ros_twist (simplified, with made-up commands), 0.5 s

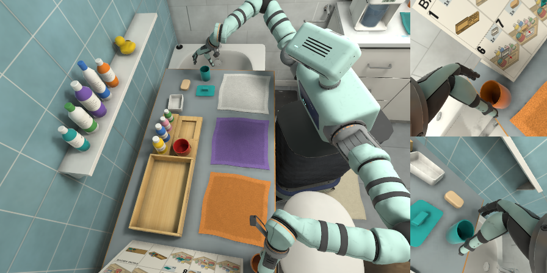R 525 -407 907, 0 0 -100, 88 -48 0, 81, tips 13 -10 104, 18 87 104, 3 88 105. L 504 508 891, -1 0 -100, -51 -86 1, 80, tips 13 8 104, 18 -83 106, 3 -86 105. Base. Camera 588 478 1693, 1 -50 -86, -98 18 -11

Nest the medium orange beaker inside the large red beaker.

right_twist: {linear: {x: 0.000, y: 0.000, z: 0.000}, angular: {x: 0.00, y: 0.00, z: 0.00}}
right_gripper: {position: 0.081}
right_thumb: {thumb_x: 0.000, thumb_y: 0.000, thumb_z: 0.000}
right_index: {index_x: 0.000, index_y: 0.000, index_z: 0.000}
right_middle: {middle_x: 0.000, middle_y: 0.000, middle_z: 0.000}
left_twist: {linear: {x: -0.001, y: -0.003, z: -0.057}, angular: {x: 0.00, y: 0.00, z: 0.00}}
left_gripper: {position: 0.080}
left_thumb: {thumb_x: 0.000, thumb_y: 0.000, thumb_z: 0.000}
left_index: {index_x: 0.000, index_y: 0.000, index_z: 0.000}
left_middle: {middle_x: 0.000, middle_y: 0.000, middle_z: 0.000}
cmd_vel: {linear: {x: 0.000, y: 0.000}, angular: {z: 0.000}}
